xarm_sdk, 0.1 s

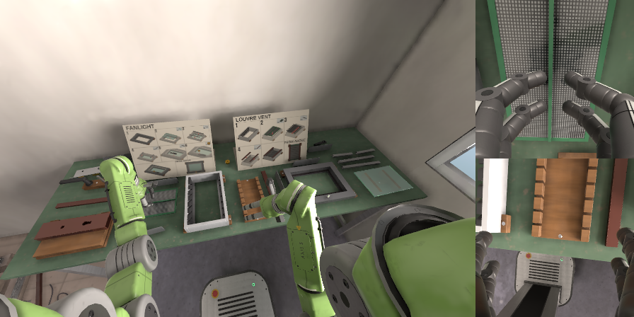R 346 -158 138, 33 16 -93, 11 -99 -13, 126, tips 18 -74 147, 18 74 147, -18 74 147, -18 -74 147. L 519 344 45, 0 0 -100, -100 1 0, 18, tips 18 17 147, 18 -17 146, -18 -17 147, -18 17 147. Base. Camera 109 -13 742, 64 -12 -76, -18 -98 0
right.set_servo_cartesian([345.7, -157.8, 138.3, -172.3, -19.8, 3.8])
right.set_gripper_position(850)
right.move_thumb(18.4, -73.8, 146.7)
right.move_index(18.4, 73.6, 146.7)
right.move_middle(-18.4, 73.6, 146.7)
right.move_ring(-18.4, -73.6, 146.7)
left.set_servo_cartesian([518.7, 344.3, 45.1, -179.8, 0.0, -90.4])
left.set_gripper_position(120)
left.move_thumb(18.4, 17.2, 146.6)
left.move_index(18.4, -16.6, 146.3)
left.move_middle(-18.4, -16.6, 146.5)
left.move_ring(-18.4, 16.9, 146.6)
base.move(0.0, 0.0, 0.0)

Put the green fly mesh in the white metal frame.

right.set_servo_cartesian([345.8, -158.0, 138.2, -172.2, -19.9, 3.8])
left.set_servo_cartesian([521.1, 344.4, 42.9, -179.7, 0.1, -90.5])
left.set_gripper_position(119)
left.move_index(18.4, -16.0, 146.5)
left.move_middle(-18.4, -16.0, 146.5)
left.move_ring(-18.4, 17.0, 146.5)
base.move(0.0, 0.1, 0.0)
